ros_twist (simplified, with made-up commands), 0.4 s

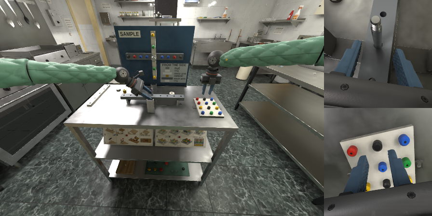R 787 -292 75, 0 0 -100, -3 -100 0, 32. L 770 86 65, 12 -72 -69, -98 3 -20, 51. Camera 150 0 430, 80 1 -61, 1 -100 0

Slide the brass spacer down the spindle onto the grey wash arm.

right_twist: {linear: {x: 0.000, y: 0.000, z: 0.000}, angular: {x: 0.00, y: 0.00, z: 0.00}}
right_gripper: {position: 0.032}
left_twist: {linear: {x: 0.000, y: 0.000, z: 0.010}, angular: {x: 0.00, y: 0.00, z: 0.00}}
left_gripper: {position: 0.055}
